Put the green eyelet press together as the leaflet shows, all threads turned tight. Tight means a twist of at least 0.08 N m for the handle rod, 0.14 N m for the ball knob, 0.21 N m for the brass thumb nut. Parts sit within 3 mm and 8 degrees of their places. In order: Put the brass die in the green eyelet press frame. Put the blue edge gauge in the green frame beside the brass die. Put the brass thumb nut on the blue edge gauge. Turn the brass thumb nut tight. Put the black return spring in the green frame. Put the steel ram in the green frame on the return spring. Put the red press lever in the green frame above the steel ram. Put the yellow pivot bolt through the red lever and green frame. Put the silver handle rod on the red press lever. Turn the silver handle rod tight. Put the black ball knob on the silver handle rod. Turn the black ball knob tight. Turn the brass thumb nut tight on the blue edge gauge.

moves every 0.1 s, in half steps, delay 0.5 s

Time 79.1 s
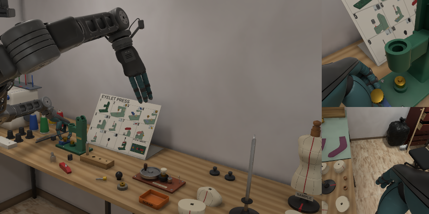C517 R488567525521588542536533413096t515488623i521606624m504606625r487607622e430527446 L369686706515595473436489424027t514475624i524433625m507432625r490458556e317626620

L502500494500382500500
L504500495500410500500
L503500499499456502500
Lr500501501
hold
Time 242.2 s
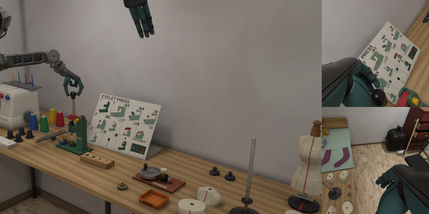C517 R488517525521588542536533413096t515488623i521606624m504606625r487607622e430478446 L387619694498600499416498445037t515480625i524427626m506428625r490458562e304569618

L500500500501376503500
L500500500499380502500e622520520
L501500498499414502500
L500500500499460504500
hold
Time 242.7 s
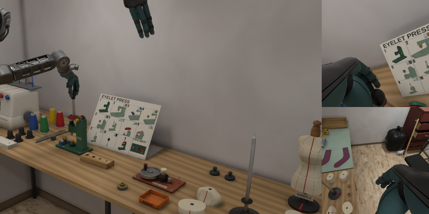C517 R488517525521588542536533413096t515488623i521606624m504606625r487607622e430478446 L387619694500600498498498400037t515479625i524427626m506428625r490459565e318584610

hold
L500500500
hold
hold
L498502499
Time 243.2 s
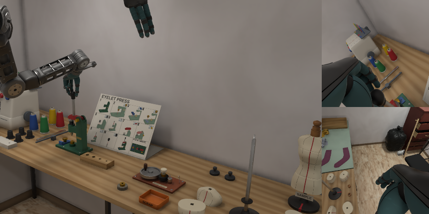C517 R488517525521588542536533413096t515488623i521606624m504606625r487607622e430478446 L387619694501600500572499431037t515479625i524427626m506428625r490459565e341589613

hold
L500502500
hold
hold
Lt500494500i500507500m500505500
L501500498501500498500
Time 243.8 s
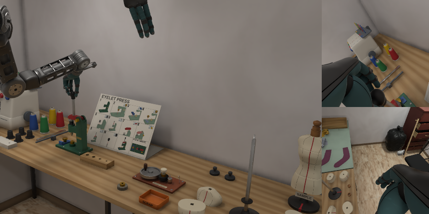C517 R488517525521588542536533413096t515488623i521606624m504606625r487607622e430478446 L386619694500600499572499431037t515479625i524427626m506428625r490459565e342589613

Lt500494500i500507500m500505500
Lt500500499i500507500m500505500
L500500500500502500500t500496499i500504499m500502499
L500500500500510500500t500491498i499505498m500503498r500500499
L500502500500550500500t501486497i499505498m500504498r500500497
L497502501500594500500e401486487
L496502499500616500500i499507498r500500497
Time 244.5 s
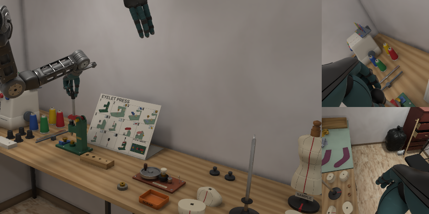C517 R488517525521588542536533413096t515488623i521606624m504606625r487607622e430478446 L387619694501600499572499431028t515475625i524433626m506432626r490459565e341589613

L498500499500622500500r500500497
L500502500500624500500t499488497e392446503
L497500501500622500500r500499497
L497500501501614498500
L498500499501604498500
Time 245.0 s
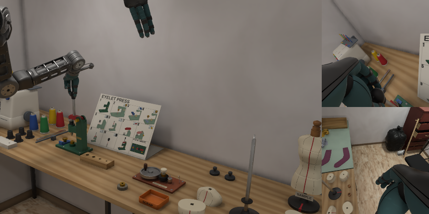C517 R488517525521588542536533413096t515488623i521606624m504606625r487607622e430478446 L387620694500600499545499411025t516474624i524434626m506433625r490459563e331588611

L498500499501598498500r500499497
L497500501498596499500e500456546
L499500502498596499500
L499500502498600499500
L499500502501604498500
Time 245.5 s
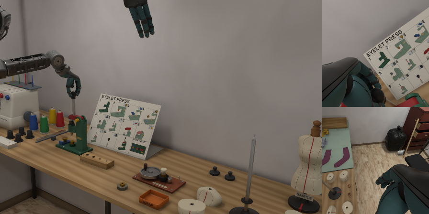C517 R488517525521588542536534413096t515488623i521606624m504606625r487607622e430478446 L387619694498600499443498418025t516474624i524434626m506433625r490458559e306574614

L500500500500610500500
L501500498500616500500
L499498502498590499500
L499498502498544499500
hold
